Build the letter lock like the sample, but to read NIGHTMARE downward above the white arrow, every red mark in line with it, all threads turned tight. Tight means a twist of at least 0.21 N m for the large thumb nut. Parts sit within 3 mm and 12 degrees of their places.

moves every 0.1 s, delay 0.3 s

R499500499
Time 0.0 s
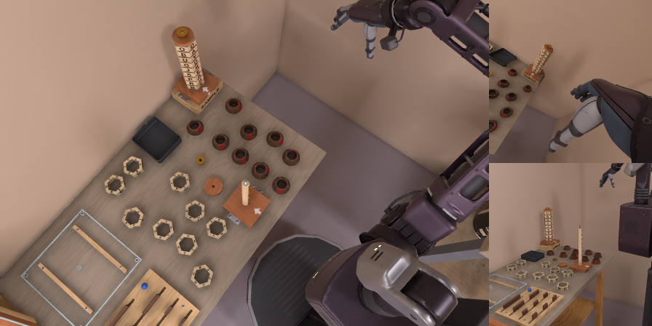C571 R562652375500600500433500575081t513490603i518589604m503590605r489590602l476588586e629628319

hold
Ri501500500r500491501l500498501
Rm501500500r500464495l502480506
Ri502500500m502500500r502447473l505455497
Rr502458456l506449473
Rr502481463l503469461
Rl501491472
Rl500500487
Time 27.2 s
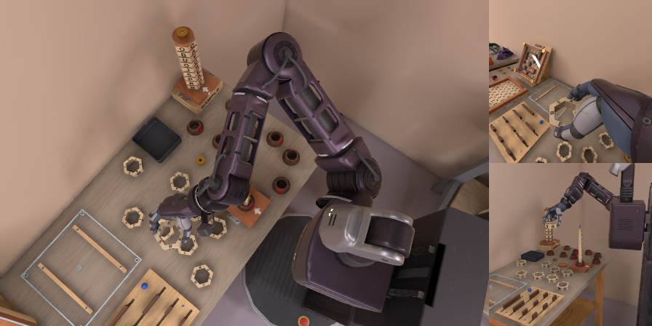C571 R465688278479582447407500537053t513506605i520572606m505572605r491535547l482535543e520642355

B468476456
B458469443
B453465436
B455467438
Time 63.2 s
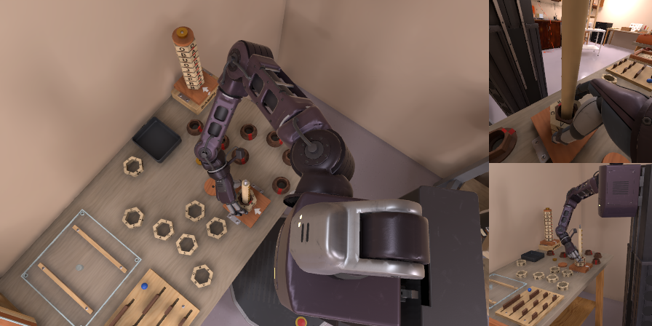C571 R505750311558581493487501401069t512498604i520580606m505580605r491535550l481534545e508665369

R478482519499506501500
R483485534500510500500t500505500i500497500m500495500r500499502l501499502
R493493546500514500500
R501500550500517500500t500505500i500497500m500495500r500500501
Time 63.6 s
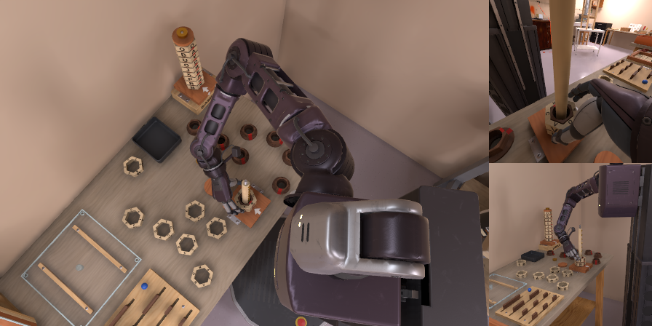C571 R500746312557582491485500401068t512499604i520579606m505580605r491534554l481533548e509662371

R507506552500518500500t500504500i500497500m500496500
R508509550501518500500i500497500
R508513546501516500500i500497500
R507516541501515500500t500504500i500499500m500498500
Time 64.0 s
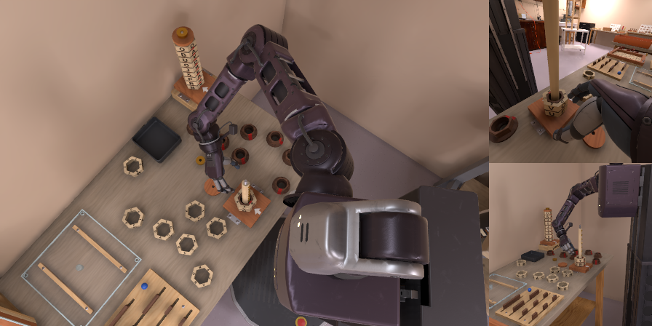C571 R497744330554582480466499406059t512504605i520576606m505575605r491534555l482533550e520658376

R506519530500511500500t500501500i500498500m500499500
R504520518500507500500t500505500m500498500
R502514507t500499500i500499500m500501500
hold
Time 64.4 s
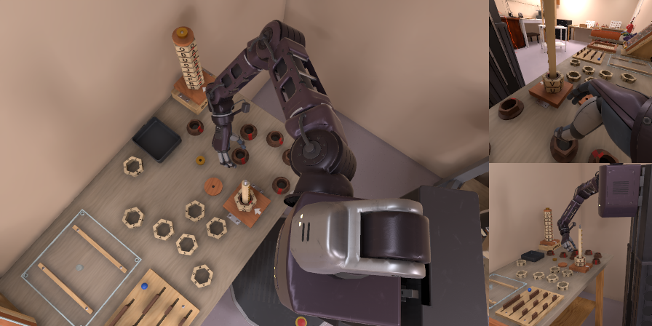C571 R500749348548582469446500416053t512507605i520573606m505572605r491534555l482533550e526661376

hold
hold
hold
hold
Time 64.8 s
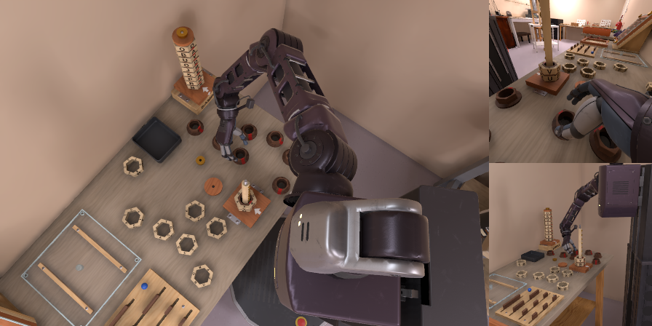C571 R501754351547582467443499418052t512507605i520572606m505572605r491534555l482533550e524663375

R500509499
R500519499t500505500i500496500m500495500
R500520498
R500515499i500496500
Ri500499500
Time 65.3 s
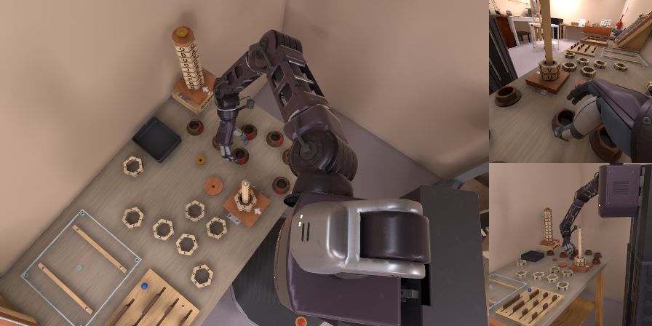C571 R501757351547582467443500418051t512508605i520571606m505571605r491534555l482533550e523666374

R500503499t501508499i500496499m500496499r500500499l500500499
Rt500502500i500498500m500498500r501500500l500501500
Rt501507499i500495499m500495499r500500499l500500499
Rt501513498i499493499m500492498r500500497l501500498
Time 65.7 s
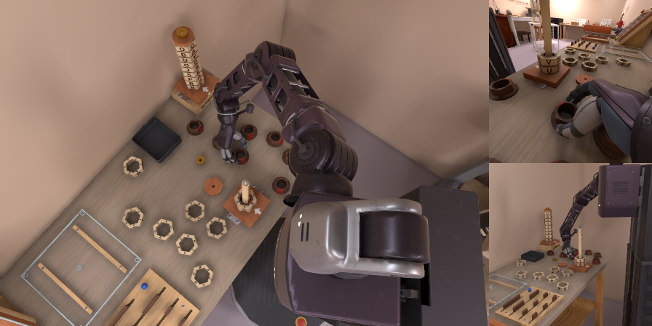C571 R501761351547582467443499418041t513513604i520567605m505567605r491534555l482533550e521670372

Rt501517497i499491499m500491498l501500498
Rl501500498
R500491499t501518496i499491499m500491498r500500498l500500498
R500476498r500500498
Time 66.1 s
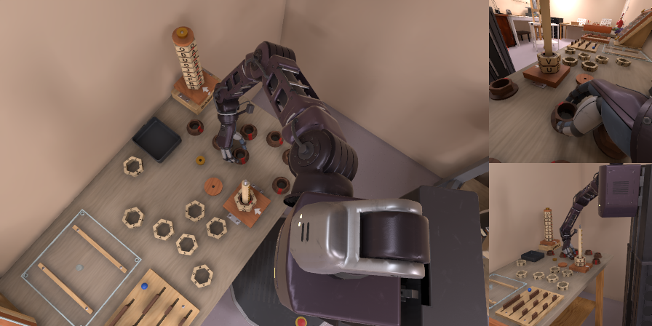C571 R501761351547582467443500418036t513516604i520564605m505564605r492534553l482533548e521670372

R498460494500499500500r500500498l500500498
R496451487500496500500r500500498e514462514
R494448480500494500500
R492448476500492500500r500501498l500501498
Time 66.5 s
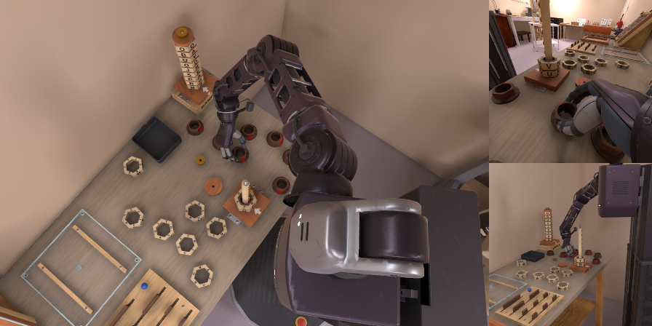C571 R501753350547582468444500417035t513516604i520564605m506564605r492534551l482533546e525663375

R492449474500491500500
R492450474500491499500
R494449473499491499500
R495449473499490499500r500501499l500501499
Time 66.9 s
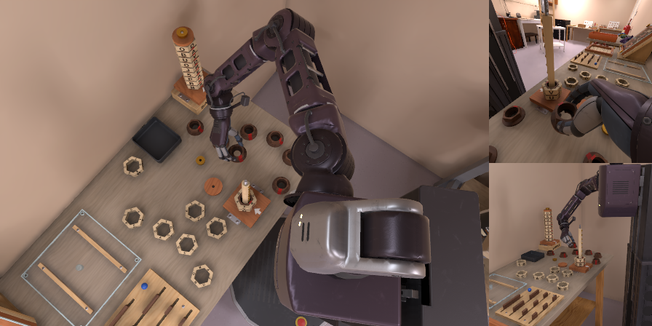C571 R498733342550582473452500412035t513516604i520564605m506564605r492534548l482534544e530651379

R497449473499490500500
R499450473500490500500
R503450472500491500500
R507452470499490499500
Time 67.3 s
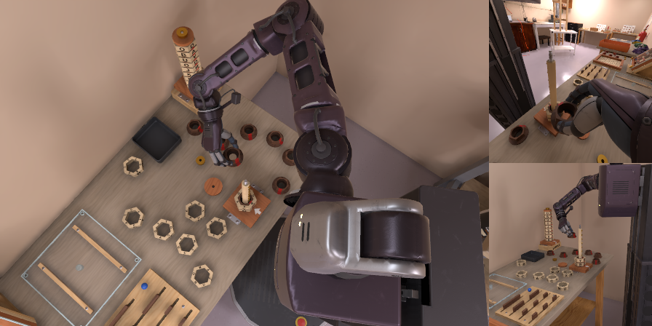C571 R496713332553582480464500407035t513516604i519564605m506564605r492535547l482535543e533646380

R513457468499490499500
R518465465499489499500
R519481469500491500500
R516499476499493499500
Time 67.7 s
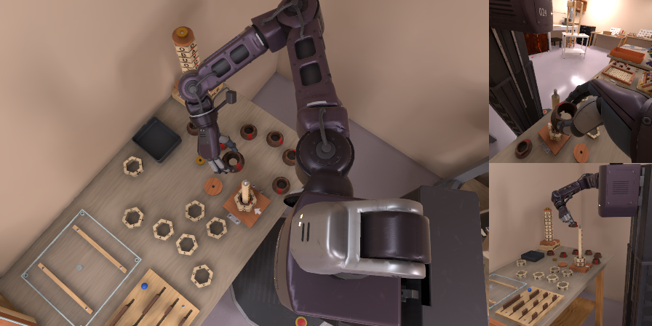C571 R498694321555582487477500403035t513516604i519564605m506564605r492535547l482535543e533643380

R510508485
R504507492
R501503497500500500500
hold
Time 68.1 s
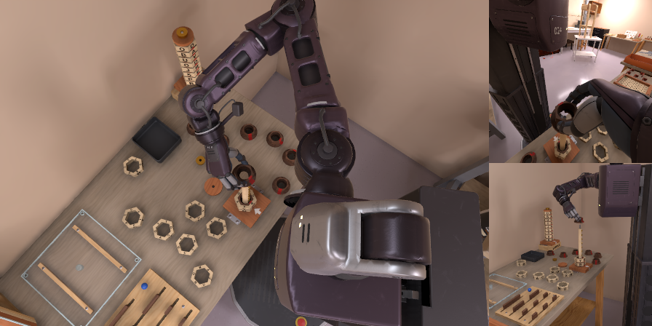C571 R505691312557582492487500401035t513516604i519564605m506564605r492535547l482535543e530643379

R500500499
R499501499
R499508499
R500515498501501499500
R500517498
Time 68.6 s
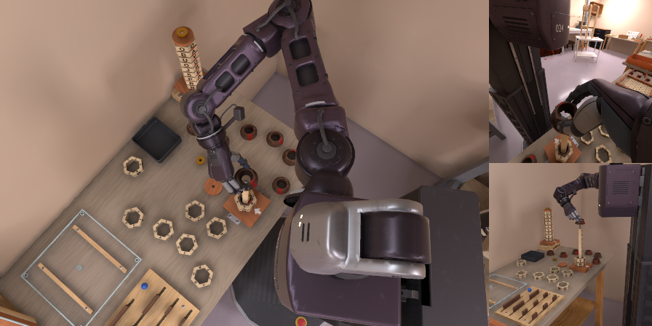C571 R505692311557582492487500401035t513516604i519564605m506564605r492535547l482535543e529643379

R500515498
R500513498
R500512498e497501500
R500508499e498499500
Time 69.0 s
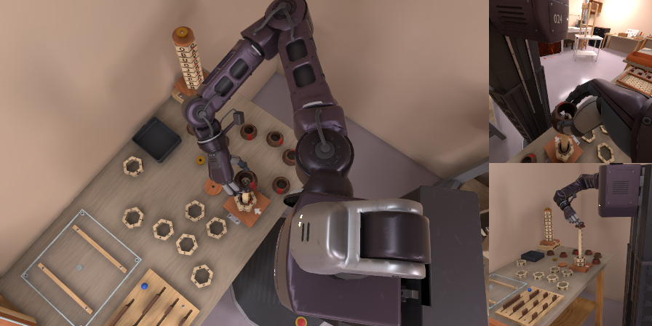C571 R505698311558581492486501401035t513516604i519564605m506564605r492535547l482535543e528645379

hold
hold
hold
R500520498
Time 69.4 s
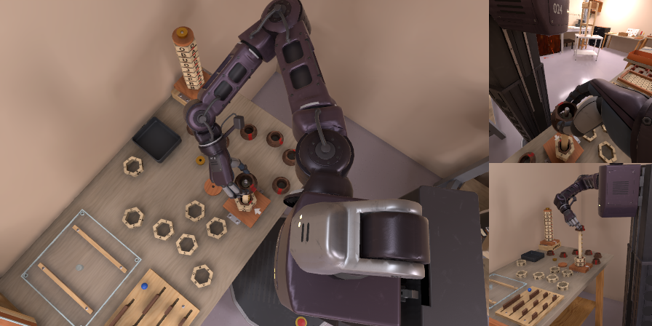C571 R505701311558581492486501401035t513516604i519564605m506564605r492535547l482535543e527645379

R500541498
R500555499
R500556499
R500555499
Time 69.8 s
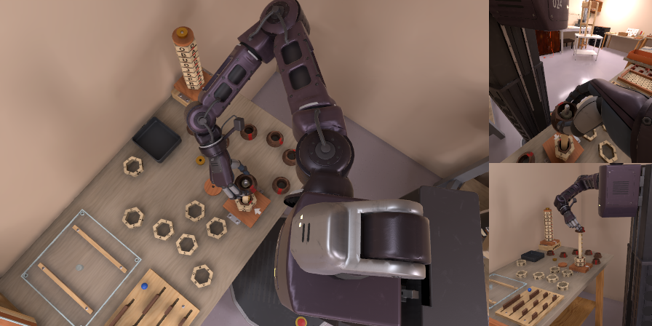C571 R505709311558581492486501401035t513516604i519564605m506564605r492535547l482535543e524647378

R500553499e481522490
R500545499e483520490
R500536499
R500526499
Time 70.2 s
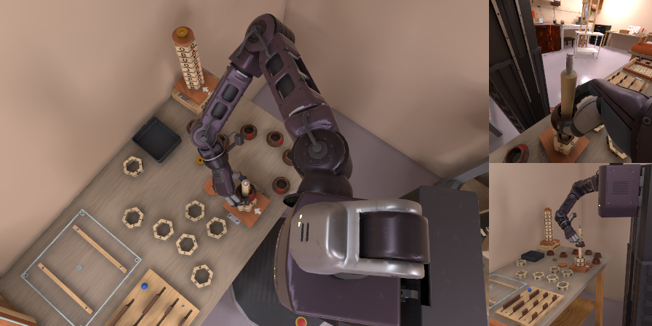C571 R505731311558581492486500401035t513516604i519564605m506564605r492535547l482535543e517656375

R500520499
R500510499
R500504499
hold
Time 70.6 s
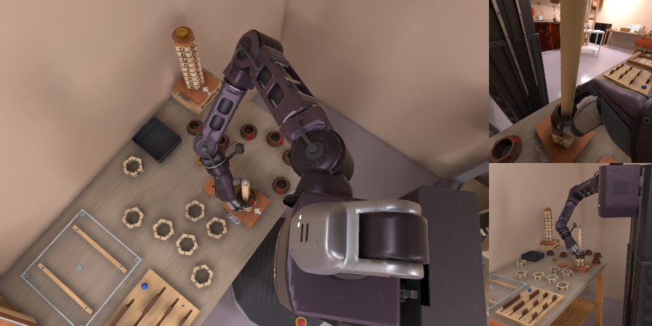C571 R505742311558581492486501401035t513516604i519564605m506564605r492535547l482535543e512662372

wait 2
Rt500513497i500494499m499493498r499501500
Rt500504500i500498500m500498500r500501500
R501500500t500499500i500501500m500501500r500499500
Rt500497500i500503500m500503500r500499500
Rt500496500i500505500m500505500
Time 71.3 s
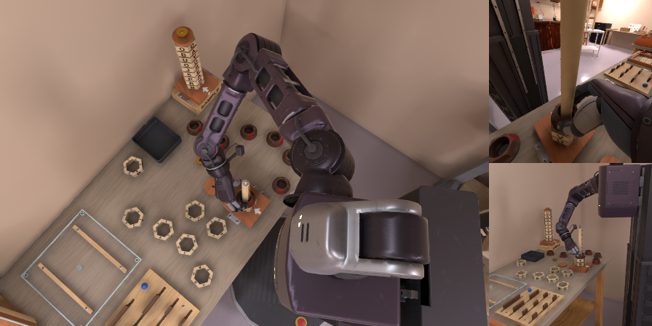C571 R505743311558581492486501401036t512516604i520564605m505564605r492536547l482535543e512663372

Rt500494500i500506500m500506500r500500503l500499503
Ri500503500m500503500r500499503
Rt500497500r500499506l500499505
R498498499l500499502
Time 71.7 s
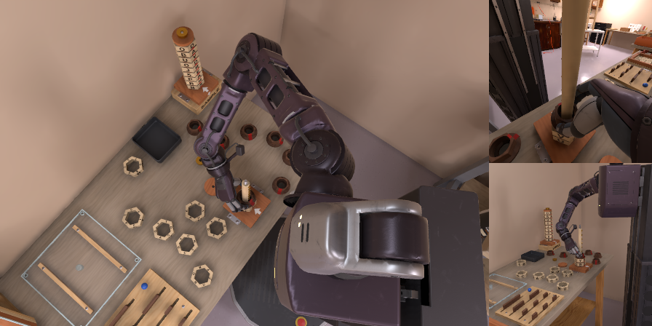C571 R505744311558581492486501401046t512511605i520569605m505569605r492535548l482535543e512663372

R486491500500501500500l500500501
R472483501499503500500r500500502l500500501
R461484498499509500500r500500502
R458492493500515500500t500494500i500506500m500506500l501499503
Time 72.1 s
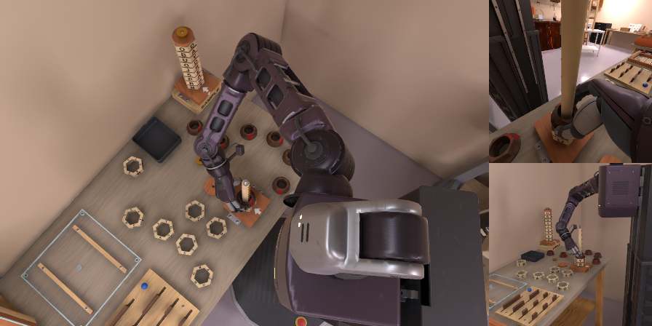C571 R503742311558581492486501401050t512508605i520570605m505570605r492534554l481533547e512663372

R460499489500519500500t500489500i500511500m500512500
R464503488500521501500i500510500m500510500
R467505488500521501500
R468507488500521500500
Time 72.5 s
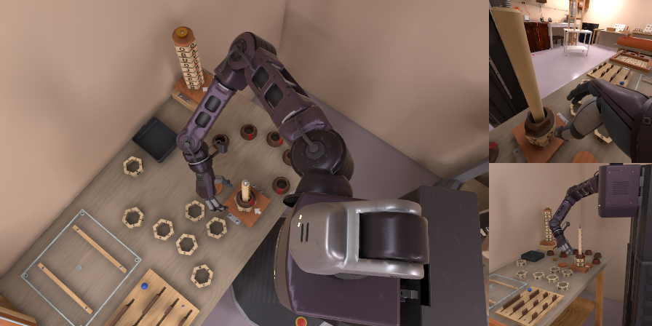C571 R488738309556581482469500405061t512503605i520576606m505576605r492534556l482533550e508662370

R469507487500521500500
R470507487501521501500
R470507487501521501500
R470508487500521501500
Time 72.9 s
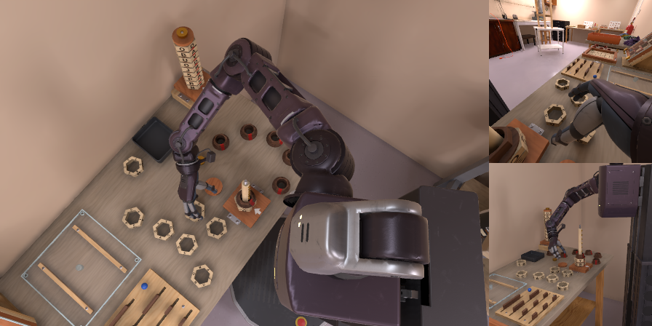C571 R475741304548581467444500417072t512497604i520581605m505581605r492534556l482532550e506665368

R470509487500521500500
R470509486500521500500
R471510486501521501500
R472510487501521501500
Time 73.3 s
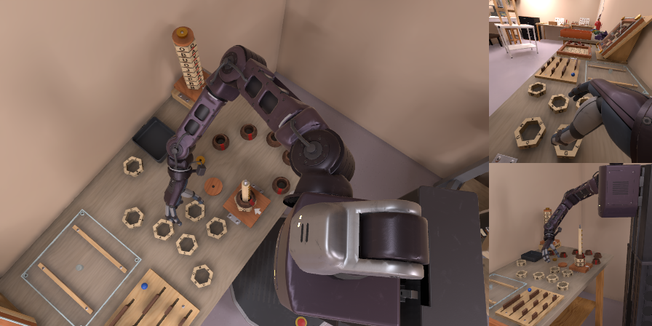C571 R462744299537581455423500436072t512497604i520581605m505581605r492534556l482532550e503668366

R473510488500520501500
R475512489500518500500
R481516490500514500500
R486518492501510500500
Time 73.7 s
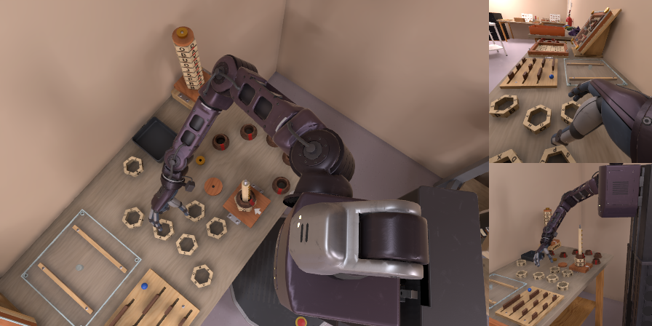C571 R450748294523582447408500460072t512497604i520581605m505581605r492534556l482532550e498670361

R493513495501506501500
R498506498
hold
R501500499500500500500
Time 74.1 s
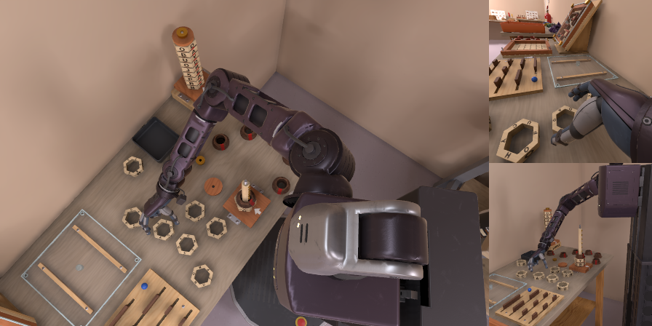C571 R444754291515582444403500474072t512497604i520581605m505581605r492534556l482532550e495675356

R500499499
R500505499
R499514499
R500520498t500505500i500496500m500495500
R500517499
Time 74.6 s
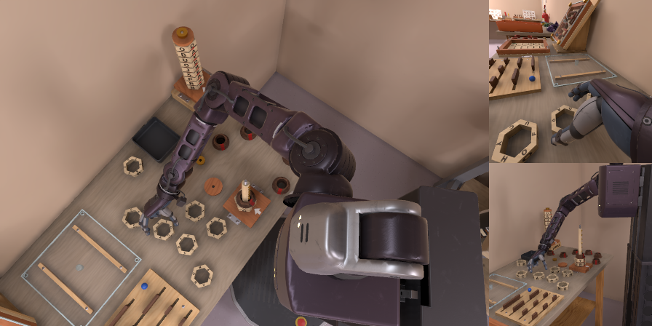C571 R444755291514582444403500475072t512497604i520581605m505581605r492534556l482532550e495675356

R501511499t500504500i500496500
Rt500504500m500498500
Rt501500500i500501500m500499500
Rt501500500i500499500
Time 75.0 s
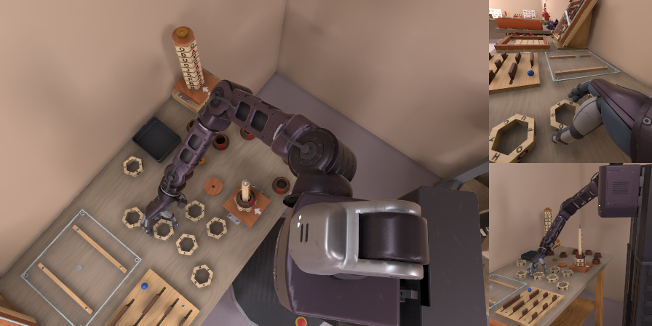C571 R443761291515582444403500475064t512501605i520578605m505577605r492534556l482532550e498683353

Rt500504500i500496500m500495500
hold
Rt500504500i500496500m500495500
Rt500499500i500496500m500501500
Ri500496500m500501500
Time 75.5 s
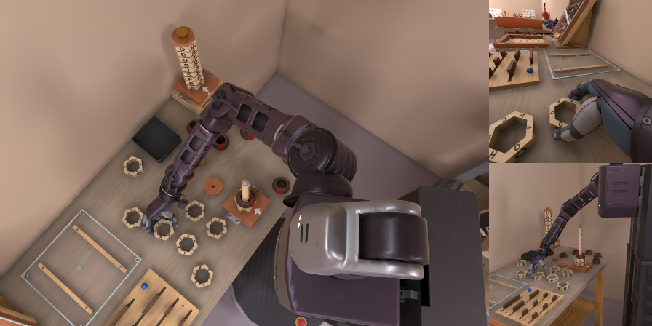C571 R443762291514582444403500475056t513505605i520573605m505573605r492534556l482532550e498683353

Rt500506500i500499500m500497500
Rt500514500i500497500m500494500r500500498l500500498
Rt501518499i500495500m500492499l501500498
R501491499500499500500i499493500r500500497l501500498
R502474499500498500500i499492500m500491499l501500498
R507458502500495500500r500500498l500500498
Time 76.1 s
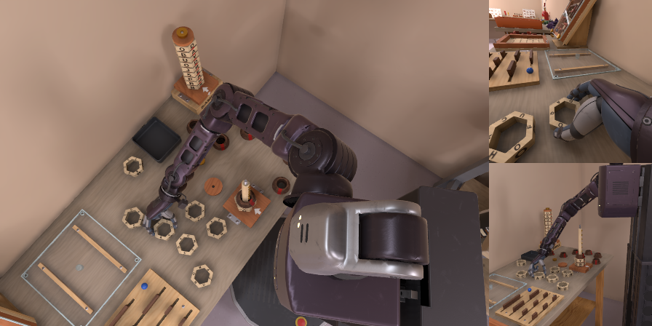C571 R443762291514582444403500475054t513506605i520573605m505573605r492534554l482532549e498683353

R516449504500490500500r500500498l500500498
R525447506500485500500
R530448507500481500500r500500498l500500498
R533449508500479500500
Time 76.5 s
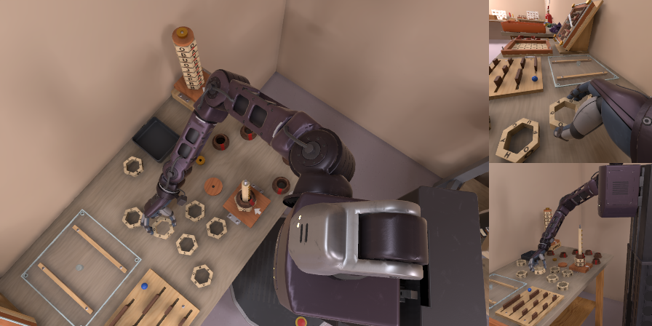C571 R446749292518582445405500469053t513506605i520572606m505572606r492534552l483533546e495670359

R534451508500478499500r500500498l500501498e517463520
R535451508500477499500e520468518
R536453509500477499500e524474517
R536454509500477500500r500501499l500501499e524475515
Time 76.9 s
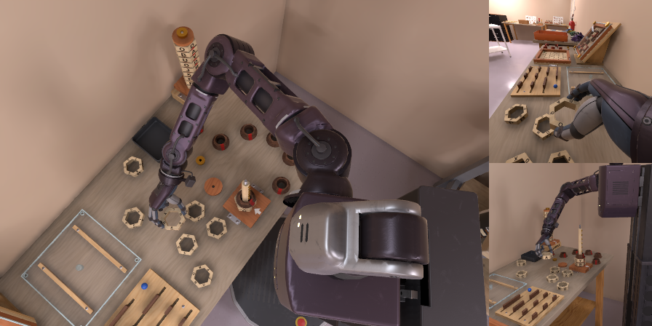C571 R459729295531582452416500446053t513506605i520572606m505572606r492534550l482533544e499652368

R537456509500478500500
R538458510500478500500
R538460511500477499500
R539463512500477499500r499501499l500501500
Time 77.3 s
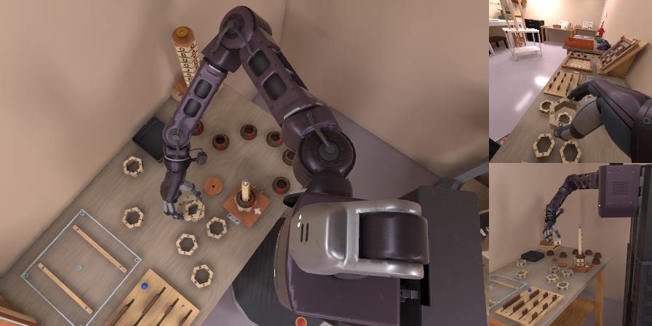C571 R473711299543582463435500424053t513506605i520572606m505572606r492534548l482534543e508642374

R541466513500477499500
R541472514500479499500
R541478514500479500500
R536488513500482500500
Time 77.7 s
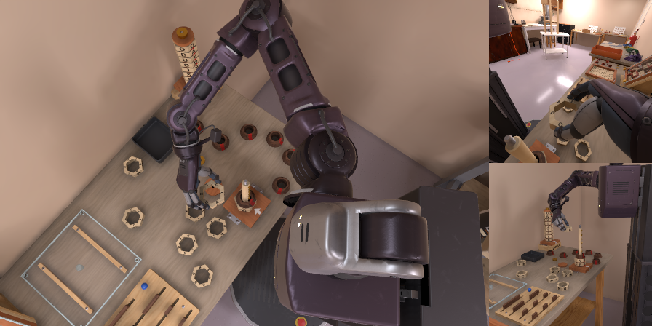C571 R489697305552582477460500408053t513506605i520572606m505572606r491535547l482535543e519637377

R528501510500486499500
R517508507500491499500
R508506503
hold
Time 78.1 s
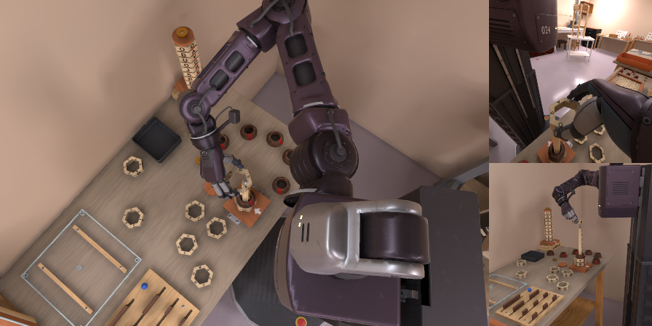C571 R503692310556582490483500402053t513506605i520572606m505572606r491535547l482535543e527638379

hold
hold
R499511498500499499500
R499524497499499499500
R499539497
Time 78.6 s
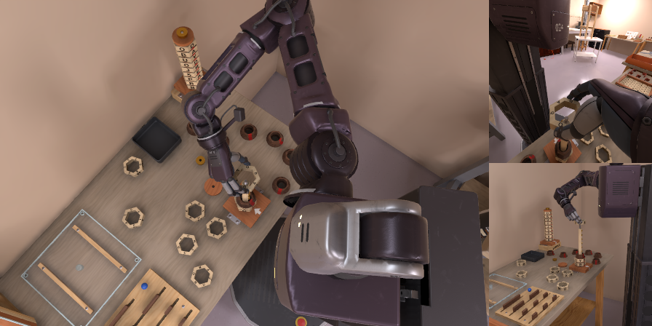C571 R505693311557582492487500401053t513506605i520572606m505572606r491535547l482535543e528639379

R500549498e486520496
R500556499
R501557499
R500554499
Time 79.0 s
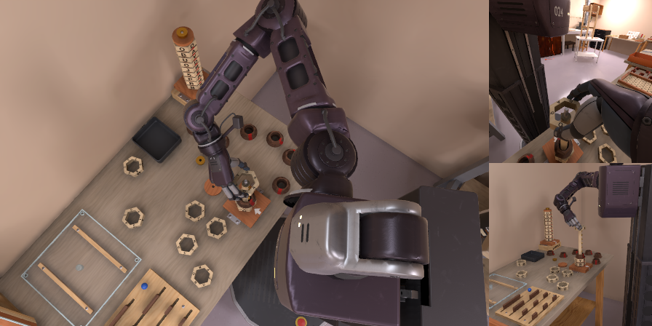C571 R505707311558581492487499401053t513506605i520572606m505572606r491535547l482535543e522642378

R500551499
R500544499
R501533499
R500518499
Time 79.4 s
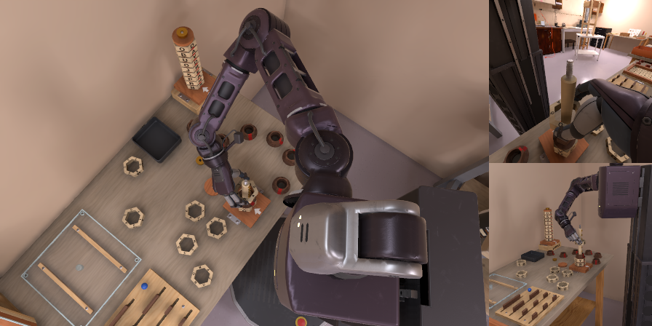C571 R505728311558581491488498401053t513506605i520572606m505572606r491535547l482535543e513652375

hold
hold
hold
hold
